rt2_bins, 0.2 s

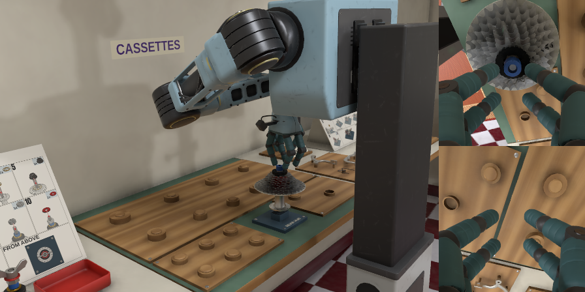R 339 -242 151, 0 0 -100, 94 33 0, 25, tips 19 -21 131, 19 21 131, -19 21 131, -19 -21 131. L 228 -77 164, 0 -1 -100, 97 -26 0, 25, tips 19 21 131, 19 -21 131, -19 -20 131, -19 20 131. Base. Camera -427 887 530, 66 -71 -27, -74 -67 -4

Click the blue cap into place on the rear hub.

0 128 128 128 128 128 128 197 128 128 128 128 128 128 128 128 128 128 128 128 128 128 132 129 128 128 196 128 128 128 128 128 128 128 128 128 128 129 128 128 128 128
